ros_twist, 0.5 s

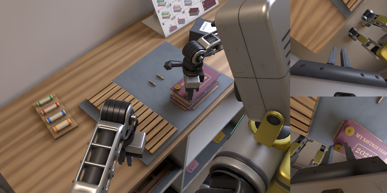R 362 -196 98, 0 1 -100, 61 -80 0, 34. L 313 217 250, 0 0 -100, -91 -42 0, 14. Base. Camera 23 454 956, 42 -48 -77, -79 -61 -5

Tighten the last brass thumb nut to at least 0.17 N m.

right_twist: {linear: {x: 0.000, y: 0.000, z: 0.000}, angular: {x: 0.00, y: 0.00, z: -0.03}}
right_gripper: {position: 0.000}
left_twist: {linear: {x: 0.000, y: 0.000, z: 0.000}, angular: {x: 0.00, y: 0.00, z: 0.00}}
left_gripper: {position: 0.014}
cmd_vel: {linear: {x: 0.000, y: 0.000}, angular: {z: 0.000}}
